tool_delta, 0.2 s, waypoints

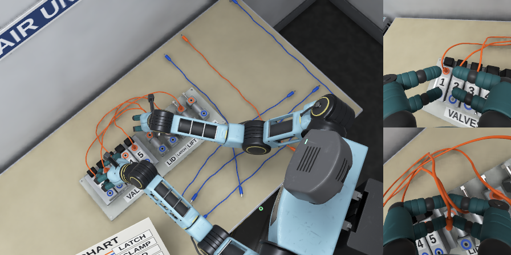R -229 1604 581, -34 88 33, 93 27 24, 0, tips 19 -3 107, 19 6 109, -19 14 108, -19 -7 107. L -359 1552 390, -69 69 23, 51 22 83, 13, tips 19 15 109, 19 -15 109, -19 -15 109, -19 15 109. Base. Camera 1703, -4 94 33, 100 4 0

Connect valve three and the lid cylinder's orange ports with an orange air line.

R502494494506516486500t500511489i500481481m500482483r500516485 L500500500500500500499t500501500i500499500m500500500r500500500 B500500500
